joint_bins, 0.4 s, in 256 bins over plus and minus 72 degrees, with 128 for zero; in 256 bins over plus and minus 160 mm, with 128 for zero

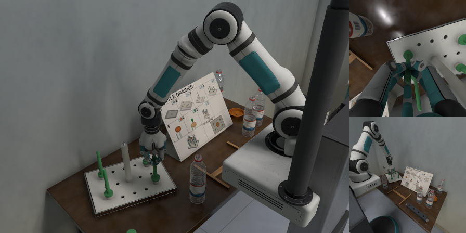R joints -25 35 113 0 32 28, 497 205 144, 0 -1 -100, 100 -4 0, 8, tips 0 -12 146, 12 -4 146, 8 10 146, -7 9 146, -11 -4 146. Torso joints 835. Base. Camera -268 843 997, 60 -59 -54, -71 -70 -2

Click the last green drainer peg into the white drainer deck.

128 131 128 128 125 128 0 128 128 128 128 128 128 126 127 127 128 128 128 128 128 128 128 128 128 128
